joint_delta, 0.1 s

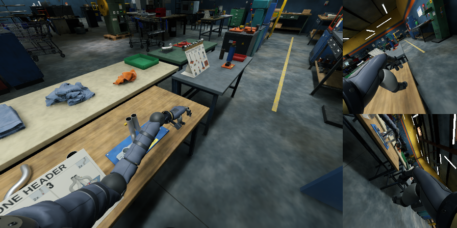R joints -5 116 -79 79 44 84 6, 259 -620 993, 53 9 -84, 44 82 36, 44, tips 15 17 124, 24 77 126, 6 76 125, -10 41 66, -21 39 59. L joints 31 5 -19 80 38 -42 -14, 683 21 922, 35 -40 -84, -77 38 -51, 43, tips 15 -17 125, 24 -76 125, 6 -76 125, -10 -41 66, -21 -39 59. Torso joints 731. Base. Head 10 42. Camera 133 14 1449, 73 13 -67, 17 -99 0

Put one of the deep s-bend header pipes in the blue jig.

R500500500500500500500499t500500500i500501500r500500500l500500500 L587535443443518427534501t500500500m500500500r500500500l500500499
